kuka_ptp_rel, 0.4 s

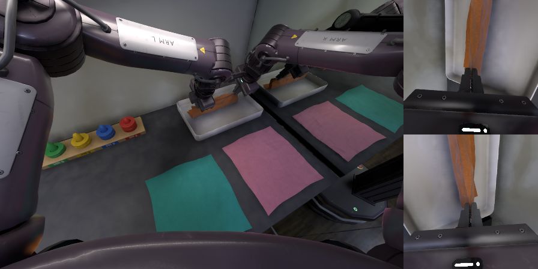R joints 115 27 -125 76 -47 12 28, 695 -157 83, 44 16 -88, 78 41 47, 2. L joints 121 -2 -125 81 -65 8 108, 605 14 84, 44 16 -88, -78 -41 -47, 2. Torso joints 611. Base. Head 0 52. Camera 132 -1 494, 61 0 -79, 0 -100 0

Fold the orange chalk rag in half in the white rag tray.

R: PTP_REL {A1 -1.73, A2 1.96, A3 1.53, A4 2.39, A5 -3.18, A6 -1.74, A7 -1.23}
R: GRIP(0.0)
L: PTP_REL {A1 -1.89, A2 0.05, A3 1.04, A4 1.67, A5 0.36, A6 0.05, A7 1.62}
L: GRIP(0.0)
